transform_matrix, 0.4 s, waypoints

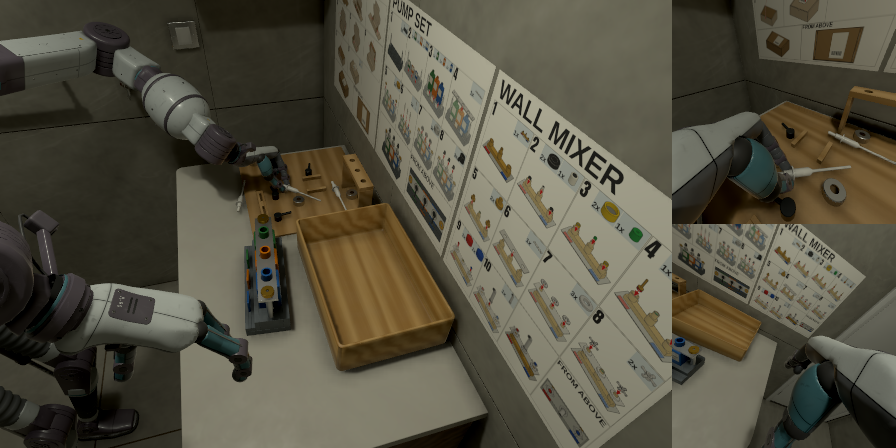R 612 -354 1210, 1 0 -100, 100 0 1, 119, tips 21 -14 152, 30 130 154, 6 130 154. L 738 389 910, 45 -21 -87, -43 -91 0, 0, tips 22 -43 153, 26 -69 155, 9 -54 84. Camera 765 -637 1711, 10 72 -69, 99 -11 2
right matrix: -0.001 1.000 0.006 0.612 1.000 0.001 0.002 -0.354 0.002 0.006 -1.000 1.210; gripper: 0.119; thumb: 0.021 -0.014 0.152; index: 0.030 0.130 0.154; middle: 0.006 0.130 0.154
left matrix: 0.784 -0.425 0.452 0.738 -0.370 -0.905 -0.209 0.389 0.498 -0.003 -0.867 0.910; gripper: 0.000; thumb: 0.022 -0.043 0.153; index: 0.026 -0.069 0.155; middle: 0.009 -0.054 0.084

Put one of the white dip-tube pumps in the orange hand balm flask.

right matrix: -0.001 1.000 0.006 0.613 1.000 0.001 0.002 -0.354 0.002 0.006 -1.000 1.210; middle: 0.006 0.130 0.155
left matrix: 0.785 -0.424 0.451 0.739 -0.370 -0.906 -0.207 0.391 0.496 -0.004 -0.868 0.941; thumb: 0.023 -0.057 0.149; index: 0.027 -0.058 0.151; middle: 0.009 -0.055 0.079
